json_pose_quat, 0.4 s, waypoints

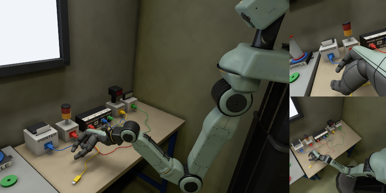R 649 76 72, 57 51 -65, 66 -75 -1, 14, tips 19 33 148, 21 80 150, 8 52 89, -13 49 80. Base. Camera 283 722 666, 14 -91 -40, -98 -19 10
{"arm": {"position": [0.649, 0.076, 0.072], "rotation": [0.152, -0.849, -0.320, -0.393], "gripper": 0.014, "thumb": [0.019, 0.033, 0.148], "index": [0.021, 0.080, 0.150], "middle": [0.008, 0.052, 0.089], "ring": [-0.013, 0.049, 0.080]}, "base": [0.000, 0.000, 0.000]}

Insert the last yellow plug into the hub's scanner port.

{"arm": {"position": [0.608, 0.081, 0.044], "rotation": [0.229, -0.748, -0.523, -0.340], "index": [0.020, 0.080, 0.150], "middle": [0.008, 0.053, 0.089], "ring": [-0.013, 0.049, 0.079]}}
